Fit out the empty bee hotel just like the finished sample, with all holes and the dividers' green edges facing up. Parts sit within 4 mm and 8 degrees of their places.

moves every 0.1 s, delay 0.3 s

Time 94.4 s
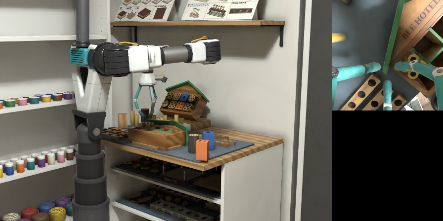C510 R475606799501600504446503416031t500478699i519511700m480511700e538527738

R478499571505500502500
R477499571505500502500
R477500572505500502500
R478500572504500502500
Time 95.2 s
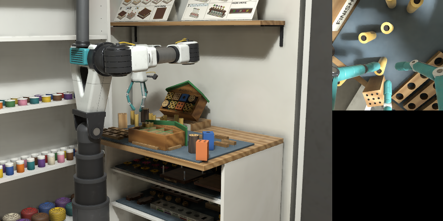C510 R461606844496599510446506416032t500478700i519511700m480511700e516531767

R485506546
R490507531
R494505516502500500500
hold
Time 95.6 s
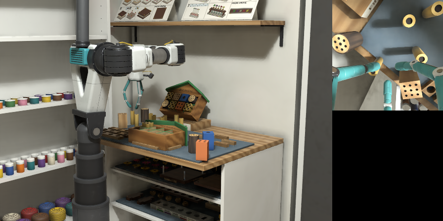C510 R455607865494599513446508416032t500478700i519511700m480511700e501534778

hold
hold
hold
hold
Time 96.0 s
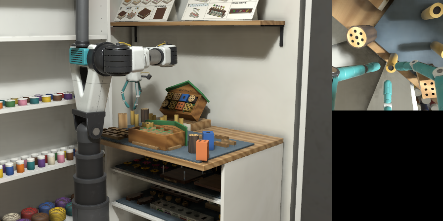C510 R453609871493599515446509416032t500478700i519511700m480511700e497535780

hold
R500499499
hold
R500499498
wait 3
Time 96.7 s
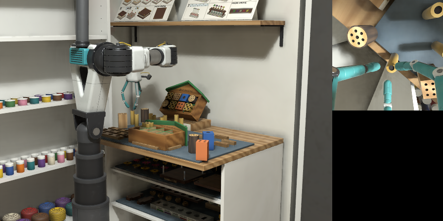C510 R453609871493599516446510416032t500478700i519511700m480511700e498535780

R499505498501500500500
R498511497
R498517496
R499517497t500504500i497498500m503498500
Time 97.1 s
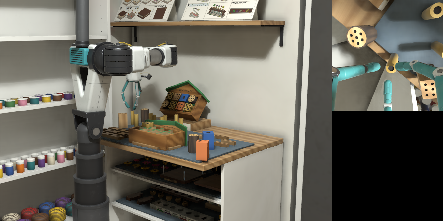C510 R453609871493599516446510416032t500478700i519511700m480511700e498535780

R499513498t500506500i495497500m505497500
R499508499t500506500
Rt500506500i495497500m505497500
Rt500506500i495497500m505497500
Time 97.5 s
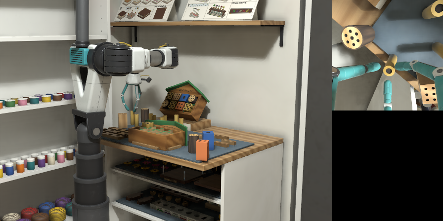C510 R452614870493598516446510417028t500480700i518510700m482510700e499538779

Rt500503499i497498499m503498499
Rt500506497i492496496m508495496
Rt500510495i487493494m513492494
Rt500512496i486492494m515492494
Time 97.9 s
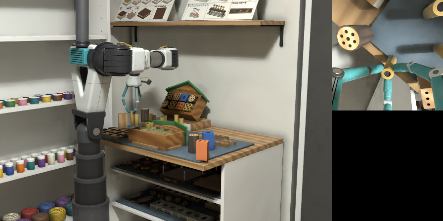C510 R452615870493598516446510417019t500485701i514508700m485508700e499538779

R499498500
R499492500t500510497i487492495
R500482499m514491495
R500465496
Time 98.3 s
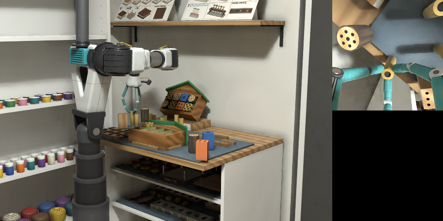C510 R452615870493598516446510417017t500486699i513508699m486509699e499538779

R501451491
R504443478
R508445463
R512456447
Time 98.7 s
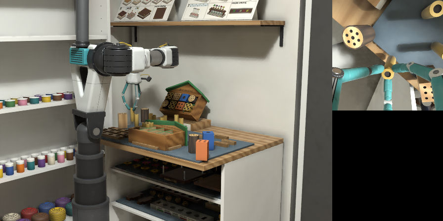C510 R453607869493598516446510417017t500486699i513508699m486508699e500534779

R515469435
R516483428
R516492425
R516497423
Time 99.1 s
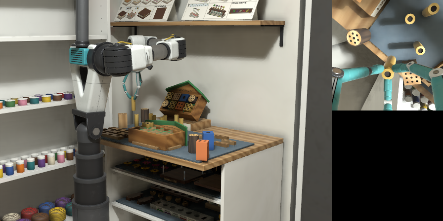C510 R456592856494598517446511417017t500486699i513508699m486508699e512525770

R516499423
R516500423
R516500424
R516501424
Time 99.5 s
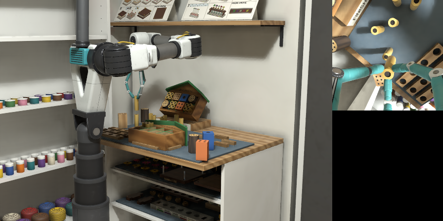C510 R462590833493598518446511417017t500486699i513508699m486508699e527523755

R516501424
R515501424
R515500424
R515500424499501500500
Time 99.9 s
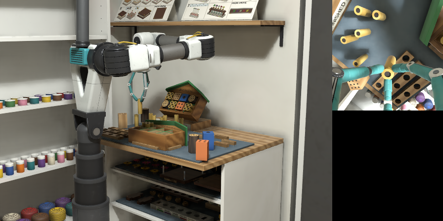C510 R468591809493598518446511417017t500486699i513508699m486508699e538524737

R515500425
R515501428e513503424
R513502433i486493495m514490494
R510504448
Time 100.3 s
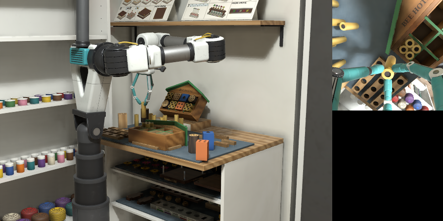C510 R473591785493598518445511417017t500486699i513508699m486508699e546525715

R506505464
R502505482
R500503493
hold
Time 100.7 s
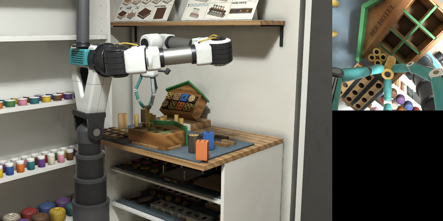C510 R478592766493598518445511417017t500486699i513508699m486508699e548526696

R499499500499500499500
hold
hold
R498504501499500500500
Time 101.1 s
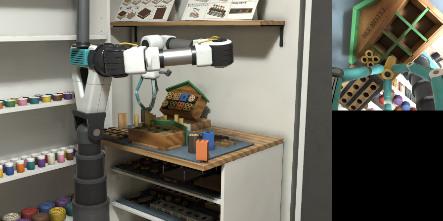C510 R478593764494598517445511417017t500486699i513508699m486508699e548527694

R498510501498500500500
R497520502497500500500
R497527502497500500500
R497532503497500500500
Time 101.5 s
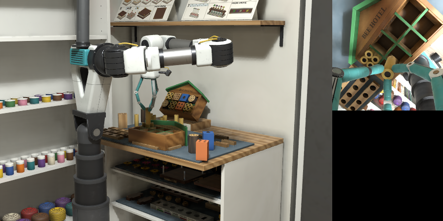C510 R478594764494599516445510417017t500486699i513508699m486508699e548527695

R498534503
R498532503
R498529503e501515497
R498523503
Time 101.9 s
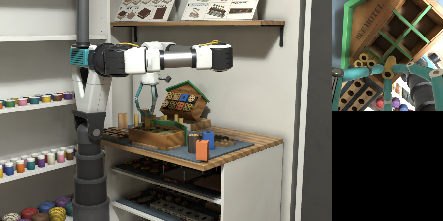C510 R478603765494599513445507417017t500486699i513508699m486508699e548533698

R499517502t500507498i490494497m511494496
R499511501t500502499i497498499m504498499
R499506501t500499500i501500500m499500500
Rt500499500i501501500m499500500
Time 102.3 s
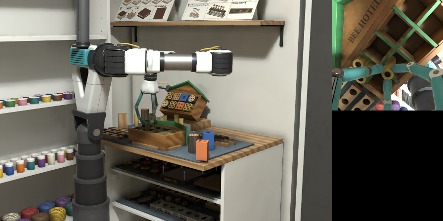C510 R478612766494599512445507417017t500486699i513508699m486508699e548537699

Rt500498500i501501500m498501500
Rt500498500i502501500m498501500
Rt500497500i502501500m498501500
hold
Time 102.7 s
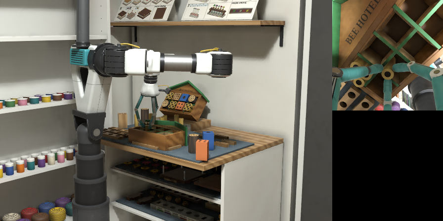C510 R478613766494599513445507417022t500484699i515509699m484509700e548538699

Rt500498500
Ri501500500
Rt500499500
hold
R498499501
hold
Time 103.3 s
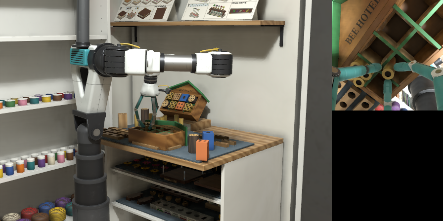C510 R478613766494599512445507417027t500480699i517510699m482510700e548538699

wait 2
R498493500
R498484501
R499470505
R502461513499501499500
R507466532498502499500
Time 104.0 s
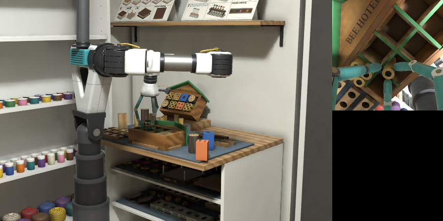C510 R478613766494599512445507417027t500480699i517510699m482510700e548537699

R512478551497504499500t500498500i502501500m498501500
R516489565496505499500e492491549
R518495572496506498500t500498500i502501500e490493553
R518498573496506498500e488495553
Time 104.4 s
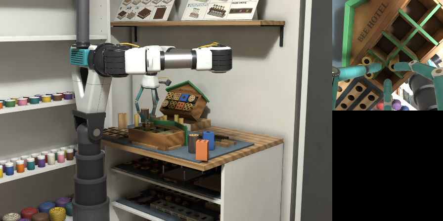C510 R479603771495599512444507417028t500480699i517510699m482510700e548532706

R518499573496505498500e486497552
R519500573496505498500
R519501573497505498500
R517508569497505497500
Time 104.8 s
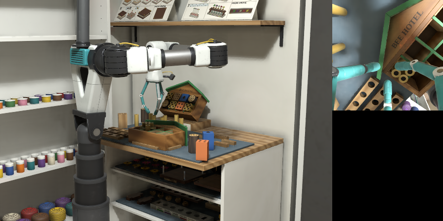C510 R485601793496600506439503421032t500478699i519511700m481511700e544530724

R515515561497505497500
R510520544498504498500
R506520527499503499500
R502514513500502499500
